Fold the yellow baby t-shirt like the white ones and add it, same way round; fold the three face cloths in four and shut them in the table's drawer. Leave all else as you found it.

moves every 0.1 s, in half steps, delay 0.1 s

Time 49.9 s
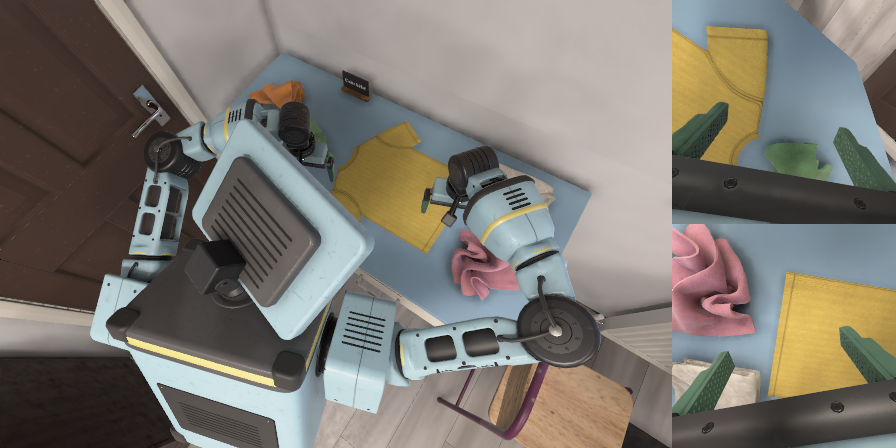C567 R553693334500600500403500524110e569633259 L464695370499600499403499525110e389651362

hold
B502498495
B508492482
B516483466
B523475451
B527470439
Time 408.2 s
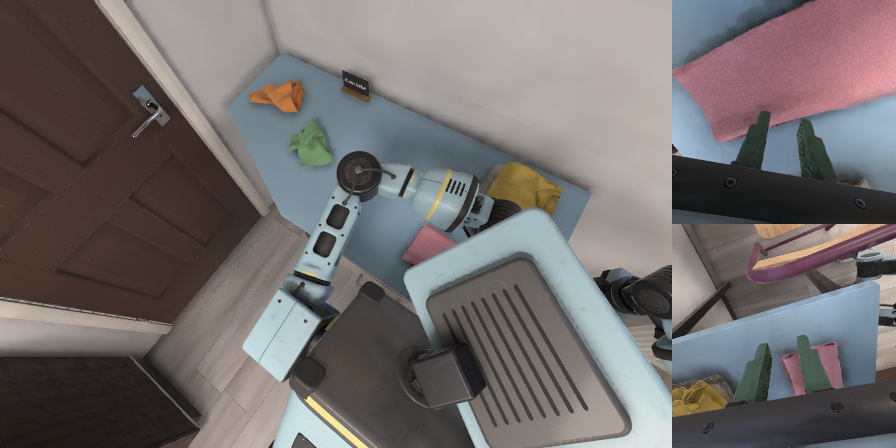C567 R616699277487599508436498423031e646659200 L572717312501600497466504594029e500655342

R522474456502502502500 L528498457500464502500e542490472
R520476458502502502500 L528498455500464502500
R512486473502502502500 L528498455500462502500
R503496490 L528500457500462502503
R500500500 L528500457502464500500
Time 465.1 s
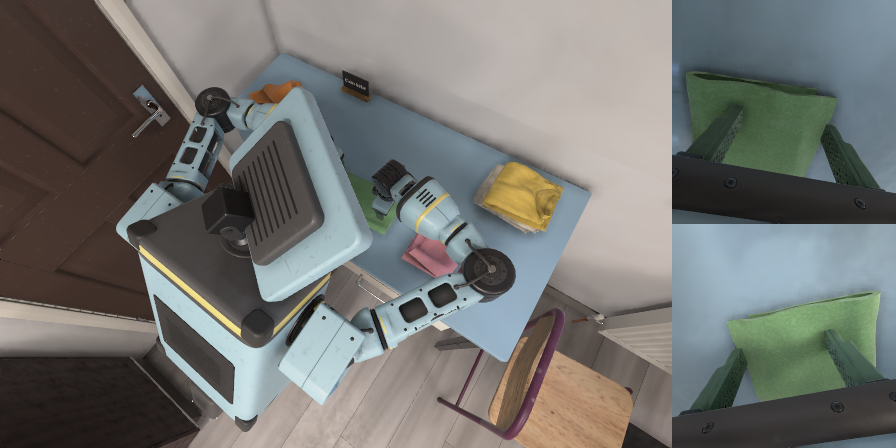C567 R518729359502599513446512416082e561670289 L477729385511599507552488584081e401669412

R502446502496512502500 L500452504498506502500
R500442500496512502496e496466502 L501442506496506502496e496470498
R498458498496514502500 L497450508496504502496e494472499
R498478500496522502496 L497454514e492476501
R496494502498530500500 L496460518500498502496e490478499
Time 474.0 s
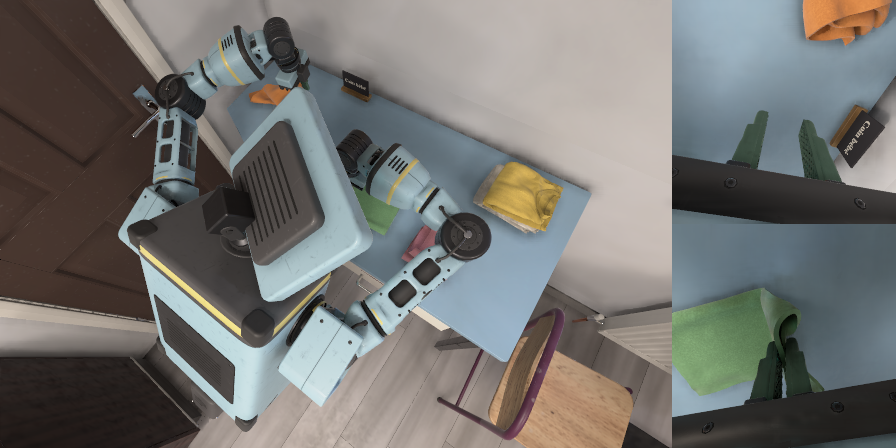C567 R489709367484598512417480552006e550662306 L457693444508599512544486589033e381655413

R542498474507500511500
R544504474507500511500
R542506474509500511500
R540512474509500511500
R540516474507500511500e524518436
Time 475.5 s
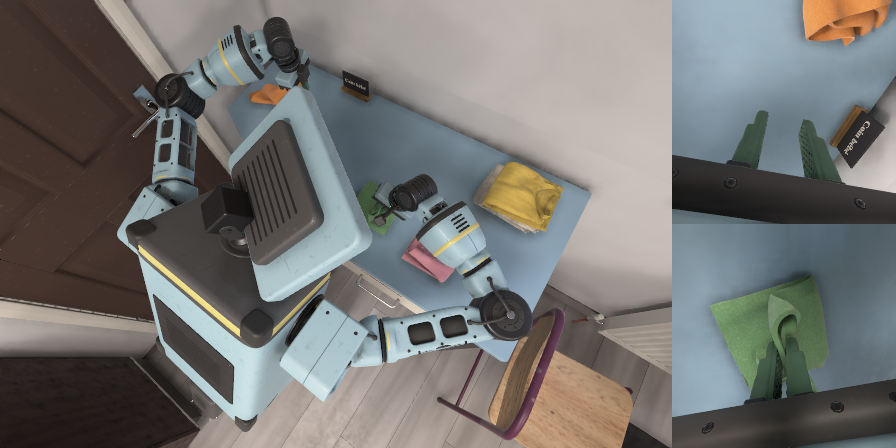C567 R511718353463589527424454546006e566677270 L457693444508599512544486589033e381655413

R477464514489500487500
R468462521486500481500
R466472521486500481500
R466478521486500481500
R464482523486500481500
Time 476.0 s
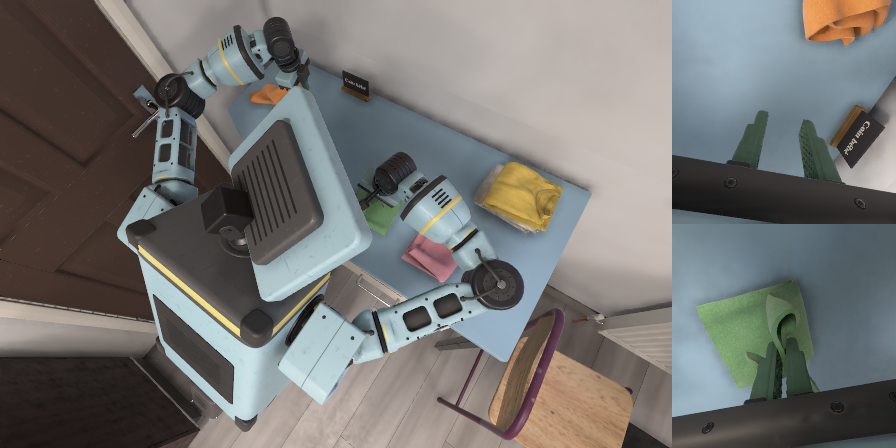C567 R504710357476595517419470550006e562669284 L457693444508599512544486589033e381655413

R462488523486500481500e462462574
R460492526486500481500e458464572
R460494526488500481500e454470568
R458500526488500481500e450474567
R458506526489500485500e449480561
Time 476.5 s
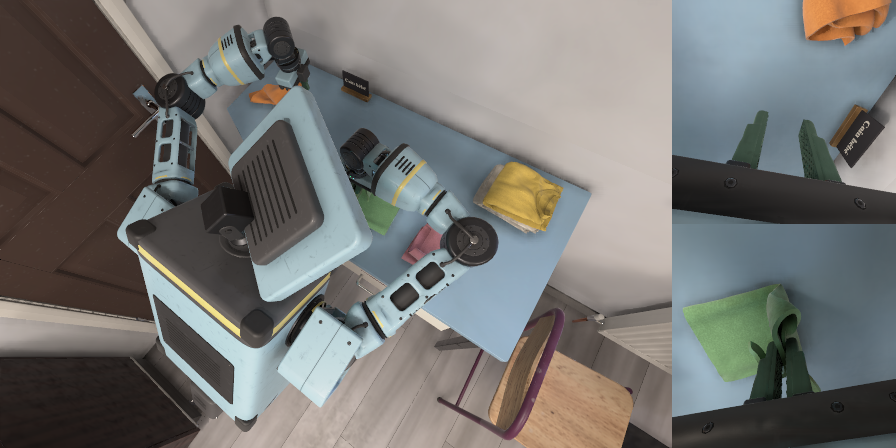C567 R493707364493600505415491552006e552660303 L457693444508599512544486589033e381655413

R460508526491500487500
R462514523493500489500
R462518523493500489500
R464522523491500489500
R466526521491500489500
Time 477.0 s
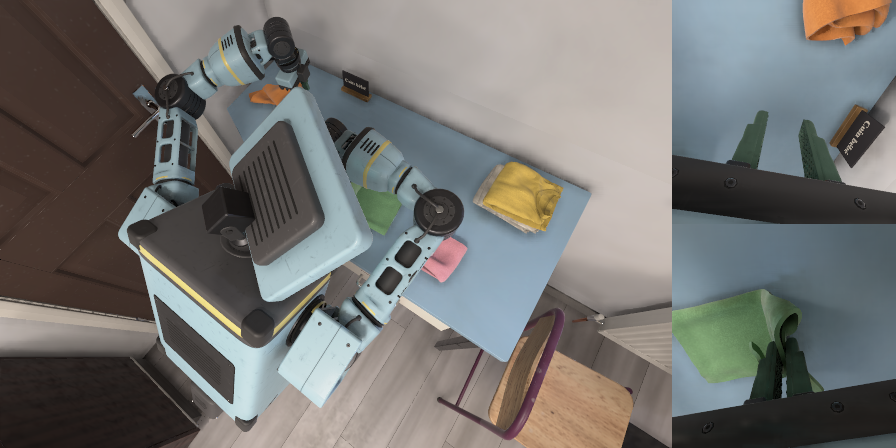C567 R483711371504600497415505553006e538658318 L457693444508599512544486589033e381655413

R470530519493500491500
R471532517493498491500
R477536514493498489500
R479538514493500489500
R483538512493500489500
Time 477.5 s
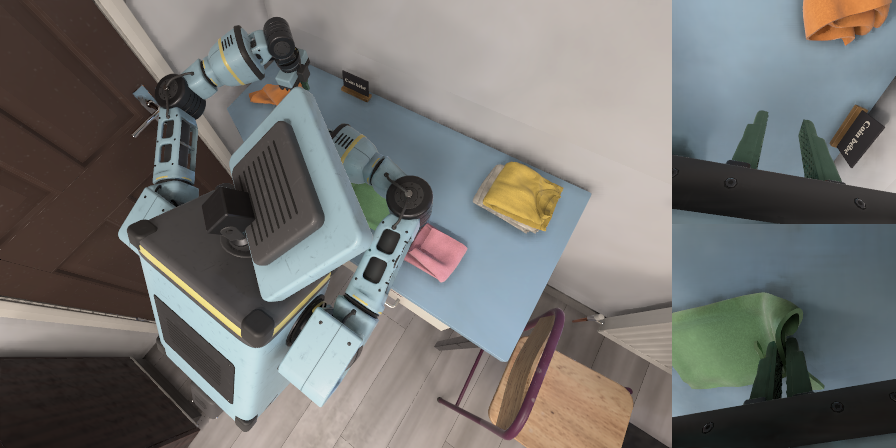C567 R475720375514598489416517551006e526661328 L457693444508599512544486589033e381655413

R487540509493500489500e462514521
R487540509e469514517
R487534509
R493520507500500500500
R496506502
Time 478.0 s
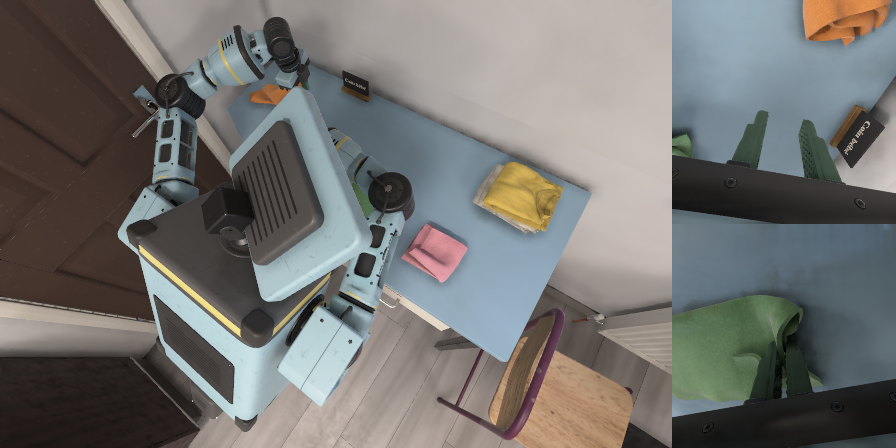C567 R471730378520597486417524551006e517665333 L457693444508599512544486589033e381655413

hold
hold
hold
R498500502500500502510
R494500505502500504514
R494498505503500506500
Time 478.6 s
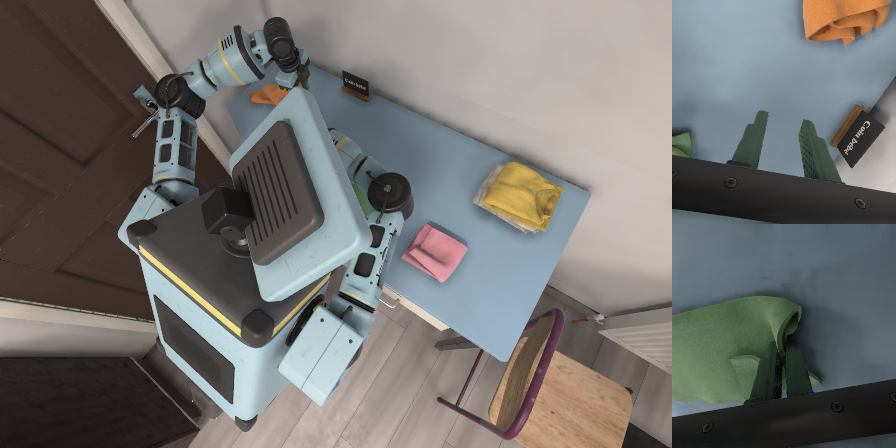C567 R471730378519597486417524551006e516666334 L457693444508599512544486589033e381655413

R496496502505500506509
R498496502505500506500
R498492502505500506500
R498478498505504508500
R500462496507510509500
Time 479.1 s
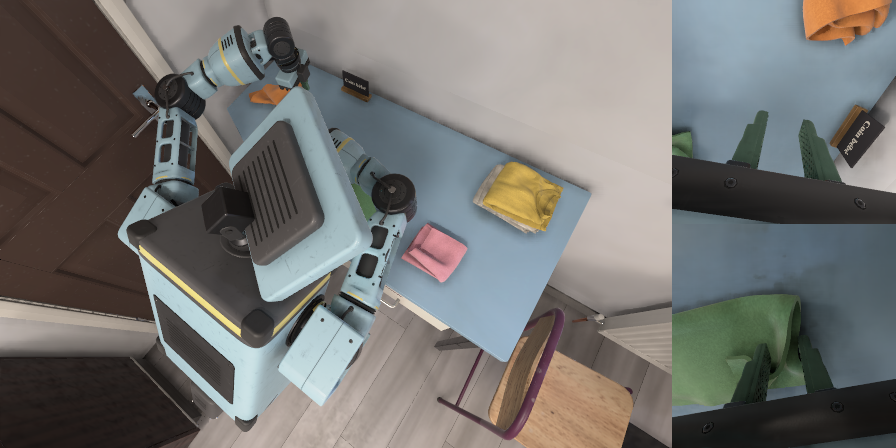C567 R470729379514598489416517551030e519666333 L457693444508599512544486589033e381655413

R499454494509510509500
R501458490509512509496
R505474488507520507495
R509490487504528504500e523488486
R515500485502532502496e523490484
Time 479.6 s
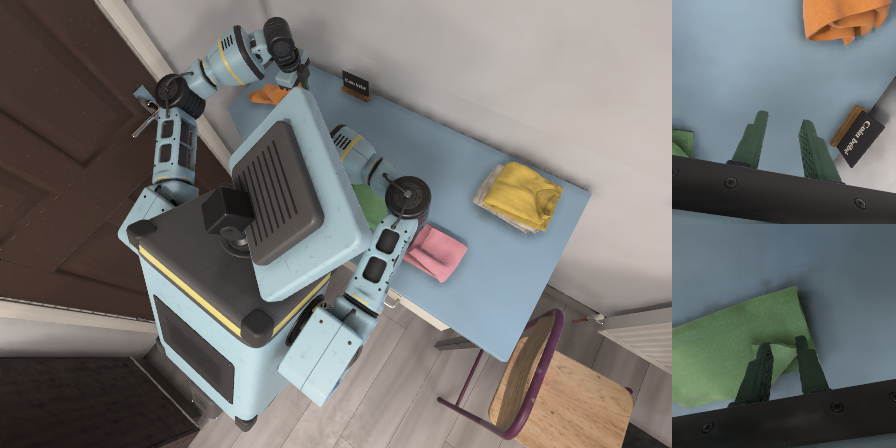C567 R470719377505600496422507562025e525662328 L457693444508599512544486589033e381655413

R518502480502532502500
R520502478504532502496
R524502476504532502500
R530502473502532504496
R532504471502532504500
